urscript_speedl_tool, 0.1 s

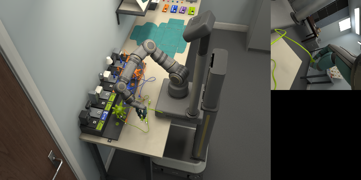R -47 1295 875, 8 92 -39, 91 -23 -35, 1, tips 13 30 104, 14 49 106, 6 38 53. Base. Camera 1491, -5 77 64, 100 7 0

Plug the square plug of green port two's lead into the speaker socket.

speedl(in_tool([-0.122, -0.169, -0.017, 0.45, 0.16, 1.30]), a=5)
rq_move(255)
set_thumb([0.000, 0.012, -0.006])
set_index([0.001, -0.009, -0.011])
set_middle([0.000, 0.000, 0.000])
set_base([0.000, 0.000, 0.00])
